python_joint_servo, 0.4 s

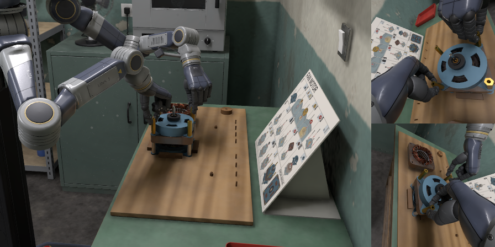R joints 46 58 -84 109 60 -68 -1, 436 -53 130, 0 -1 -100, 54 84 0, 0, tips 15 36 124, 17 58 125, 6 44 68, -9 40 60, -21 39 54. L joints 29 56 -63 80 67 -73 -27, 546 58 128, 0 0 -100, -45 89 0, 0, tips 14 -36 124, 16 -58 125, 6 -44 67, -10 -40 59, -21 -40 54. Torso joints 644. Base. Camera 658 -1272 643, -9 92 -39, 99 11 2
right.servo_j([0.805, 1.006, -1.465, 1.897, 1.053, -1.187, -0.013])
right.gripper.move(0.000)
right.move_thumb(0.015, 0.036, 0.124)
right.move_index(0.017, 0.058, 0.125)
right.move_middle(0.006, 0.044, 0.068)
right.move_ring(-0.009, 0.040, 0.060)
right.move_little(-0.021, 0.039, 0.054)
left.servo_j([0.514, 0.982, -1.093, 1.395, 1.163, -1.275, -0.474])
left.gripper.move(0.000)
left.move_thumb(0.014, -0.036, 0.124)
left.move_index(0.016, -0.058, 0.125)
left.move_middle(0.006, -0.044, 0.067)
left.move_ring(-0.010, -0.040, 0.059)
left.move_little(-0.021, -0.040, 0.054)
torso.move(0.644)
base.move(0.000, 0.000, 0.000)

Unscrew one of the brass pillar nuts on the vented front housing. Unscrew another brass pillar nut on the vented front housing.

right.servo_j([0.633, 1.119, -1.366, 1.525, 1.652, -1.385, -1.022])
right.move_thumb(0.017, 0.048, 0.120)
right.move_index(0.018, 0.046, 0.120)
right.move_middle(0.006, 0.044, 0.065)
right.move_ring(-0.009, 0.041, 0.058)
right.move_little(-0.021, 0.040, 0.052)
left.servo_j([0.433, 0.847, -1.096, 1.632, 0.468, -1.408, 0.537])
left.move_thumb(0.017, -0.048, 0.120)
left.move_index(0.018, -0.045, 0.121)
left.move_middle(0.006, -0.044, 0.064)
left.move_ring(-0.010, -0.041, 0.057)
left.move_little(-0.022, -0.041, 0.051)
